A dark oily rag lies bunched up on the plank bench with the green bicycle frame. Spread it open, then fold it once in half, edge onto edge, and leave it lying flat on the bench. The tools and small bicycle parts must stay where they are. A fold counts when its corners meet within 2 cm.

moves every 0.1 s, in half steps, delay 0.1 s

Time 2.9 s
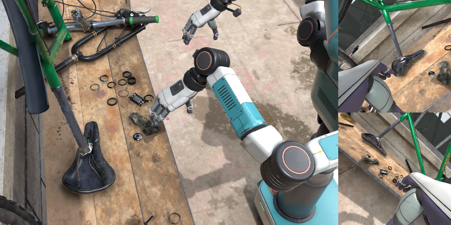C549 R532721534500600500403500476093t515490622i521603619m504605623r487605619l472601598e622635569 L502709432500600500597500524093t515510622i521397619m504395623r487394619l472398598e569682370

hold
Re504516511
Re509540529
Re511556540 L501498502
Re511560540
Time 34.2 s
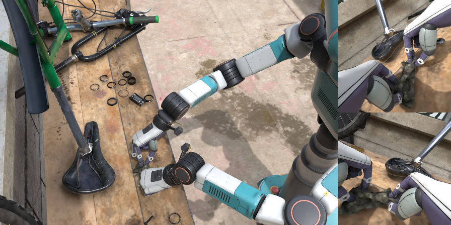C549 R480766428497592462402489481002t515540622i524559622m506555623r491532578l481533570e558745512 L488768406498599516600502494012t515468621i524440622m507440622r491469578l481468571e584716354

Rt500504500i500496499m500495500 Lt500496500m500504500
Rt500505500i500496499m500495500 Li500501500m500504500
Rm500494500 Lt500496501m500504501
Rt500506499i500496499m500495499 Lt500496501m500504501
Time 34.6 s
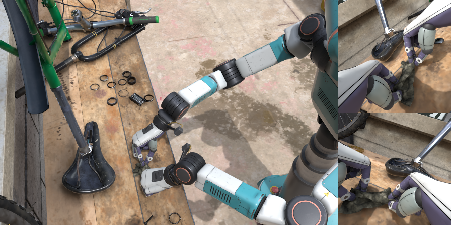C549 R480766428497592462402489481000t515541623i524554621m507552624r491532578l481533570e558745512 L489768406499599516600502494006t515464622i524441622m507445622r491469578l481468571e584716353

Ri500495498 Lt500496500i500503499m500504500
Rt500506498i499498500m499495498 L503504501t500494500i500505499m500505500
Rt501511496i499497499m499492497r500499498l501499499 Lt500494500i500504499m500505500
Rt501515493i498495498m499490495r500499496l502499496 Li500498501
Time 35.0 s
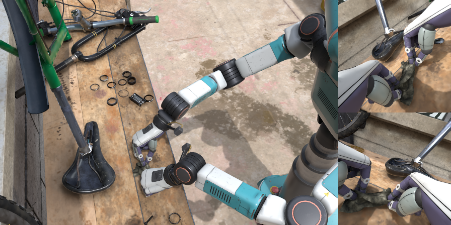C549 R480766428497592462402489481000t515541624i524553621m507551625r491532578l481533570e558745512 L489768406498599516600503495000t515461623i524444621m507448623r491469578l481468571e584716353

Rt502517493i498494498m499490495 Lt500497499i500501500m499502499
Ri498494498r500499496l502500496 Li500504499
Rr500499496l502500496
R499488503502498499500r500499496l501499496 L503496501i500505499
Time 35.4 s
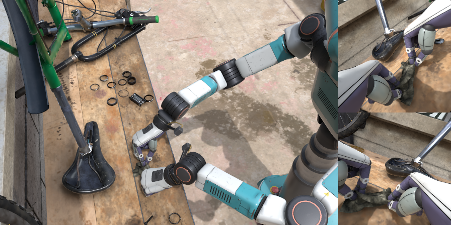C549 R480766428497592462402489481000t515541623i524552620m508551625r491531575l483532566e558745512 L489768406498599516600503495000t515461624i524444621m507448624r491469578l481468571e584716353

R499474503504496500500r500499496l501499496 L503480501499498498500i500505498
R503452505507492501500r500499496l500499496 L504454503500496500500t500492497i499503499m500505498l501500500
R508434510512486500500r500499496l501500496 L506432503501496502500t501487495i498504499m499507497r500501496l501500497e500480491
R514426513514486501500r500499496 L513424502500496500500t501483493i497505498m499509496l502501496
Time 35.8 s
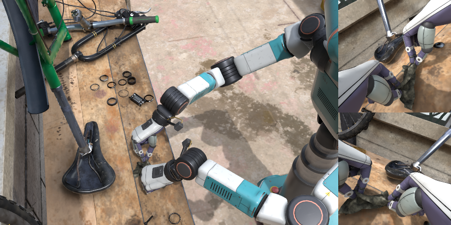C549 R481759429499594465403490476000t515541624i524552620m508551625r492529570l483530560e556743513 L490761406498599516600502496000t515461623i525448620m507448624r491469578l482468570e584714353

R525428511515486498500r500499496l500500498 L518424504500494500500i498506498r500501496
R535434513515484498500r500500496e477462517 L526428506500494500500r500501496l502500496
R543438515513484499500r500500496l500500499 L536432507500496500500r500501496l502500496
R547452515513486499500 L540444510500496500500r500501496
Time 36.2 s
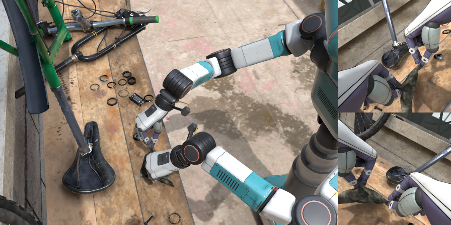C549 R487744432502597476407493465000t515541624i524552620m508551625r492528566l483530557e551734515 L494746408497599516600503500000t515460623i524448620m506449624r492470573l483469565e585708349

R545464511512490500500r500500497 L540458510501496502500r500501496l501501496
R536478507509492500500 L534474508r500501496l500501496
R526488506506494499500 L525482504500498500500r500501496
R515494503r500501498 L514492501r500501496l500500497
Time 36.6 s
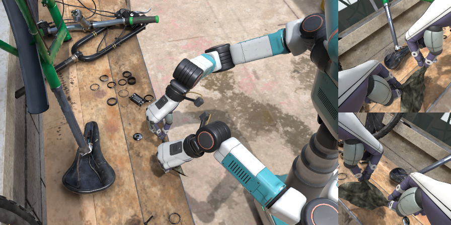C549 R496737435503599484410496458000t515541624i524552620m508551625r492528565l483531556e549731518 L502737410496599516600504503000t515460623i524448620m506449624r492471569l483470560e588704346

L505496502r500500496
Lr500500496l501499498
R501498502
R501498502 Lr500500497
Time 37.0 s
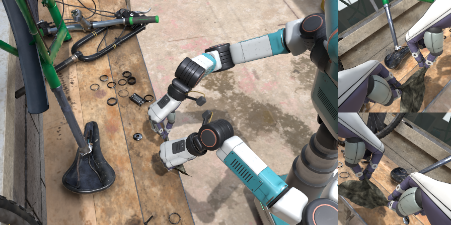C549 R497737435504599485410497457000t515541624i524552620m508551625r492529564l483531556e549730519 L503737410496599516600504503000t515460623i524448620m506449624r492472565l483469557e588704345

hold
hold
hold
Ll500500501
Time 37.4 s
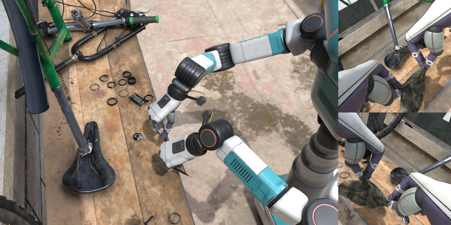C549 R497737435504599484410497457000t515541624i524552620m508551625r492529564l483531556e549730519 L503737410496599516600503503000t515460623i524448620m506449624r492472564l483469556e588704345

hold
hold
hold
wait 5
R505500502 L508500502
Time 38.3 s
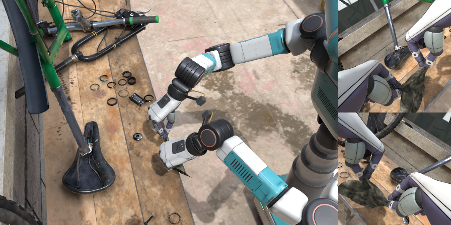C549 R497737435504599484410497457000t515541624i524552620m508551625r492529564l483531556e549730519 L503737410496599516600503503000t515460623i524448620m506449624r492472564l483469556e588704345

R512500505 L517500506
R513502507 L523502508
R513502507 L525504509
R515506506 L525506509
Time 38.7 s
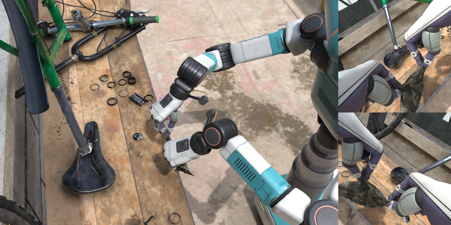C549 R499737436504599484410497457000t515541624i524552620m508551625r492529564l483531556e550731520 L506737411496599516600504503000t515460623i524448620m506449624r492472564l483469556e589704344

R513508507 L523506508
R509510504 L520508507
R503510501 L515512506
R495516498 L501518502
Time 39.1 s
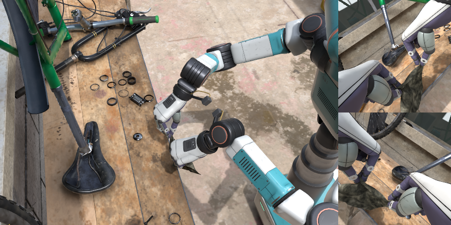C549 R501739437504599484410497457000t515541624i524552620m508551625r492529564l483531556e551733522 L511739413496599516600504503000t515460623i524448620m506449624r492472564l483469556e591705343

R482522496 L488524500
R471530493 L479532496
R466534492 L473536492
R466536492 L468536492
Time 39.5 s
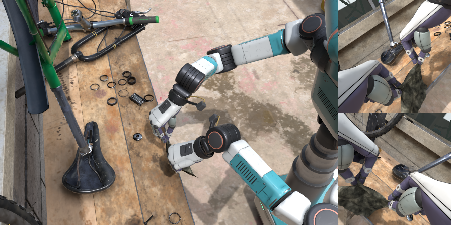C549 R496745436504599485410497457000t515541624i524552620m508551625r492529564l483531556e552734520 L508745412496599516600503503000t515460623i524448620m506449624r492472564l483469556e590708344

R466534492 L467534493
R463534491 L467534493
R461532492 L466534492
R461532492 L466532492
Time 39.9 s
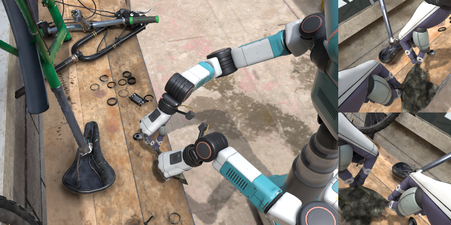C549 R488753434504599485410497457000t515541624i524552620m508551625r492529564l483531556e552735517 L501753411496599516600503503000t515460623i524448620m506449624r492472564l483469556e588711347

R461532492 L463530491
R463530491 L463528491
R461530492 L463528491
R463528491 L467526493
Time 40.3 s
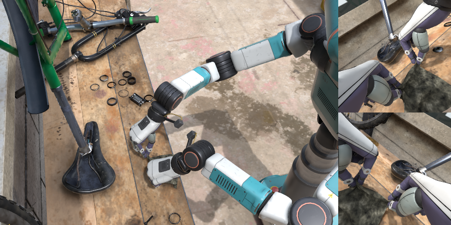C549 R480760432504599485410497457000t515541624i524552620m508551625r492529564l483531556e551735512 L492760409496599516600503503000t515460623i524448620m506449624r492472564l483469556e585713351

R466524492 L469526494
R476518495 L478520494
R487514498 L488514495
R496514500 L497512499
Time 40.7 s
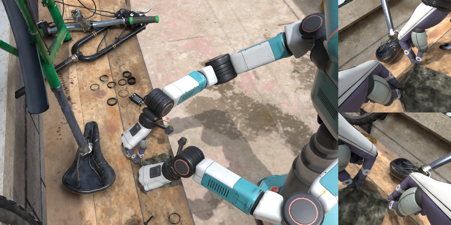C549 R474765430504599484410497457000t515541624i524552620m508551625r492529564l483531556e550734507 L486765407496599516600503503000t515460623i524448620m506449624r492472564l483469556e583715355

R501514502 L503514501
R504512500 L503510501
R504508500 L503506501
hold
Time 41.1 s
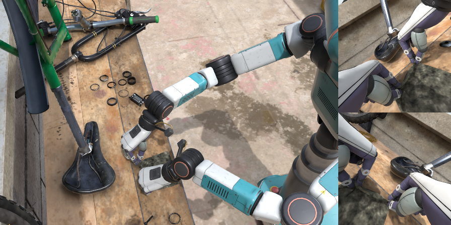C549 R473767430503599484410496457000t515541624i524552620m508551625r492529564l483531556e550735506 L486768407496599516600503503000t515460623i524448620m506449624r492472564l483469556e583716356

hold
R500506500t501514494i499497499m498493496r499500500l500500502 L497504499t501488495i499503499m499505497r500499500l500500502
R496506497t500500497i500507501m499505499r500500504 L495504498t500503498i500490502m500490500r499499505l501501505
R494506497t500484499i502520503m499519499r499501510l500500508 L493504499t500520500i501481503m501474501r499497508l500499510
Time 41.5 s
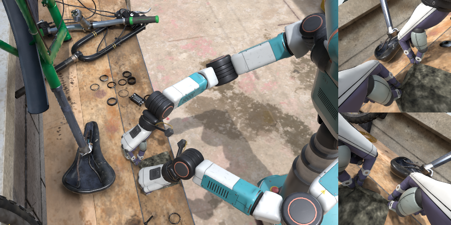C549 R473768430503599484410496457000t515541623i524552620m508550624r492529565l483531557e550735506 L486768407496599516600504503000t515460623i524448620m506449623r492471565l483469557e583717356

R494504497t500479499i501521502m499523499r500501508l500501509 L493502499t499526500i501474503m501474501r499498510l500499508
R494502497t499479500i499517501m499523500 L493502499t499524500i499482501m500477500r500499506l500499506
R494502497t500485499m499518499r500501503l500501504 L493502499t500516499i499487500m499480498r500499503
R494502497t499490499m499508499r500501503 L494502501t500512499i499494499r500499503l500499502
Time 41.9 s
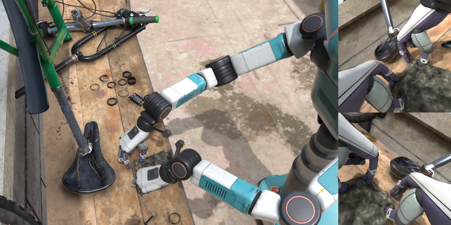C549 R472768429504599484410497457035t515524622i524574623m506573623r492530574l483531565e550734505 L484768407496599516600504503043t516481622i524423624m507423623r491469575l483469566e582716357

R495502498t499492500m500501500l500501502 L494502501t499510499m500496499l500499502
R495502496m500497501r500501503l500501502 L494502501t499500500i500496500m500506500r500500502l500499504
R494502497l500501504 L494502501t500492500i500499500m500510500r500501498l500500501
R494502497t500494501m500501500 L494502501t500485499i500503500m500510499r500501496l501501496
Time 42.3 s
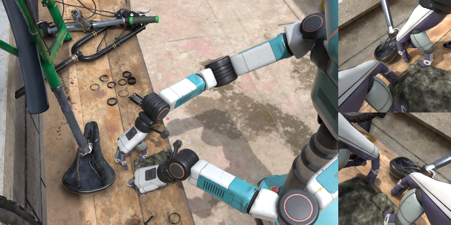C549 R470768428504599484410497457044t515516621i523575623m506576623r492531577l482532567e549733503 L483768407496599516600503503057t515489621i524417623m506418622r491468578l482468569e581716358

R494502497t500503500i500497500m500499500r500500499l500500502 L491502500t501487499r500501496l501501496
R494504497t501509499i500494499m500497499r500499496l501499497 L491502500r500501496l501501496
R494504497t501513499i500494500m500495499 L491500500i500502500m500502500r500501496l501500496
Rt501511499i500495500m500495499r500499496l501499496 L491500500t500501501m500501501r500501496l501500496
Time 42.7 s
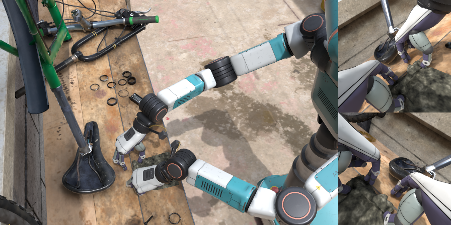C549 R469768428504599485410497457040t515518621i523572622m506575622r492531577l483532568e548732502 L481769407496599516600503503038t516476620i524421623m506425621r492470574l483469564e580716359

Rt500508499i500495500m500495499r500499496l501499496 L493500499r500501496
Rm500495500r500499496l501499496 L494500501t499501501i500501500m500502501r500501496l500500499
Rt499494501i500507500m500504501r499501503l499501506 L494502501t499501501i500501500l500500502
Rt499492502m500506502r499501503l499502507 L496502500r500499500l500500504
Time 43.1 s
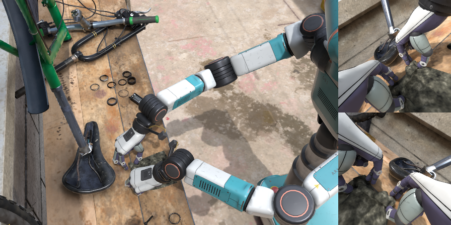C549 R468768427504599484410497457025t516528620i523566622m506570622r492530572l483530563e548732501 L480768407496599516600503503038t516477621i524422623m506427622r492471570l483469560e579716361

R500500500m500508502l499502505 L499500498i500501500r500499502l500500505
R500492500m501507501r500501502l500501502 L499494498r500499503l500499505
R500482500t499496501r500500501l500501502 L500482500r500500502l500499504
R500466500m500501500 L501466502i500501500r500500502l500499504
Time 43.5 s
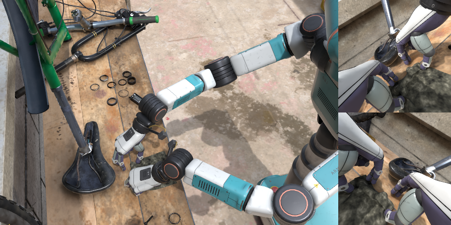C549 R468768427504599485410497457040t515521622i523575623m506577623r491531578l482532569e548732501 L479768407496599516600503503037t515477622i524423623m506428622r492470573l483469565e578716361

R501458502t500499500m500498500e490480508 L502458499t500505500i500500499m500494500r499499503l499499506
R500470500t500501500m500497500 L502472499t500508500i500496500m500491500r499499503l500500504
Lt500509500i500495500m500491500r500499503l500499502
Lr500500501l500499502
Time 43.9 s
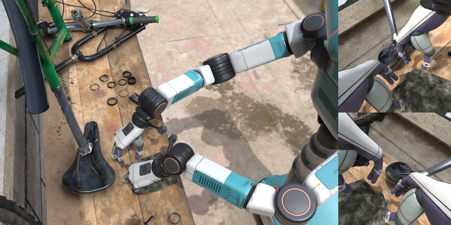C549 R468761427504599485410497457041t515520622i523575623m507576623r491531578l482532570e547729502 L479761407496599516600504503046t515482622i524421623m506422623r491469577l482468569e578712360

L500500500
R504494503t500501500m500498500 L502496499t500499500i500502500m500502500
R512482509t500504499r500500499 L505484497t500496500i500505500m500504500
R523470517t501508498i500497500m499495499r500499496l501499498 L512470493i500505500m500504500
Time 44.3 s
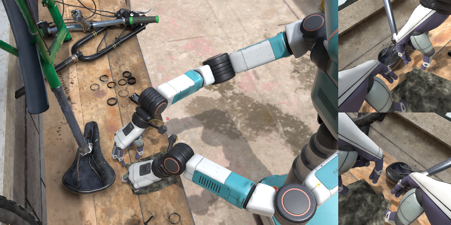C549 R469761428504599485410497457039t515521622i523575623m507575623r491531579l482532570e547729502 L479761407496599516600503503052t515486622i524419623m506419622r491469578l482468570e578712360

R537466525t501500500i500499500m499500500r500500499l500500501 L524464489t500497500i500505500m500504500
R544472533t500497501m500501500 L531468485t500498500m500504500
R537482530 L529478486
R525488520 L520488491t500498500i500501500
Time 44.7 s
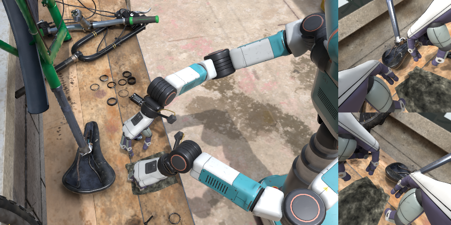C549 R476754434503599484410496457037t515522622i523574623m506574623r491531578l481532570e548731511 L484754404496599516600504503043t515482622i524425623m506425622r491469578l482468570e581710355

R514494508 L511494496t500497500
L503498498t500501500
Lt500496499i500503500m500503500r500500498l501500499
Lt500499500i500501500m500500501r500500499l500500501
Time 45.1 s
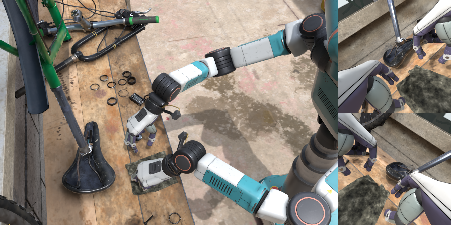C549 R479753435504599484410497457038t515521622i523574623m507574623r491532578l481532570e549732514 L486753404496599516600504503040t515481622i524426623m506426622r491469578l482468570e583709352

Lt500497500i500501500m500501500l501500500
Lt500500501i500499500m500499500l500500501
R495508487503498496500 L492508502500500496500i500499500
R483522461507498487500 L477526504499500487500m500499500
R478538453508500482500 L470542503500500479500
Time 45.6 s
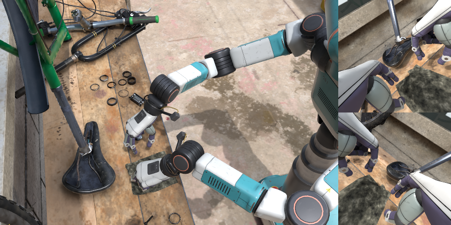C549 R478755433506599486410499456038t515521622i523574623m507574623r491532578l481532570e549731513 L485755404499599516600501503038t515479622i524426623m506426623r491469578l482468570e582709353

R484550463508502482500 L479548503500500479500
R492548482507500487500 L490542503499500487500
R496534493 L498534501
R499524498 L499524498
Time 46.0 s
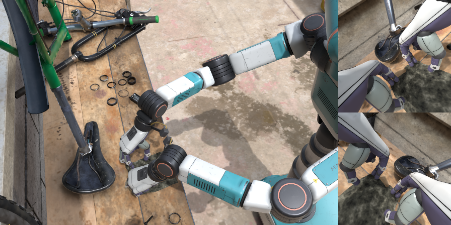C549 R475764427518598491411513456038t515521622i523574623m507574623r491532578l481532570e546728499 L481764405511598516599488503038t515479622i524426623m506426623r491469578l482468570e576710362

R502516499 L500516500500500500500
R496508505 L499508498
R485506511 L496504493
R477504517 L492502490
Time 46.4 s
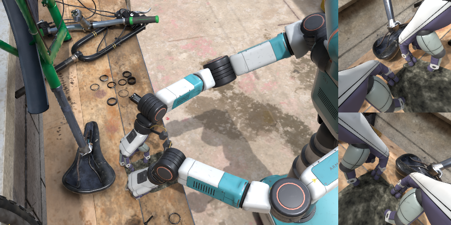C549 R474767427517598491411512456037t515521622i523574623m507573622r491532578l481532570e547729498 L481767404511598516599488503038t515479622i524426623m506427622r491469578l482468570e576712363

R477504517 L492502490
R483504514m499503501 L494502494
Rm499504501 Lm500497501
hold
